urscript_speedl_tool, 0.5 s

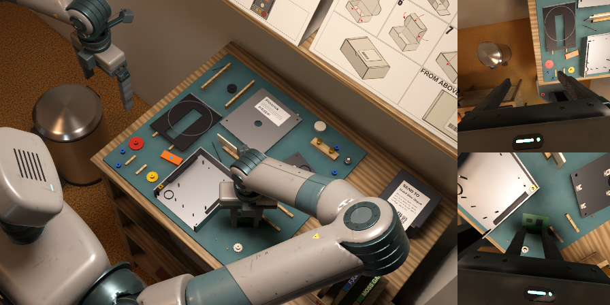R 80 1304 576, 0 100 0, 100 0 1, 41. L -257 1146 851, 0 100 0, 75 0 -66, 128. Base. Camera 1331, 3 86 51, 100 -3 0

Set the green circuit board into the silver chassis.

speedl(in_tool([0.000, -0.001, 0.001, 0.00, 0.00, 0.00]), a=5) # right
rq_move(253) # right
speedl(in_tool([0.000, 0.000, 0.000, 0.00, 0.00, 0.00]), a=5) # left
rq_move(0) # left
set_base([0.000, 0.000, 0.000])
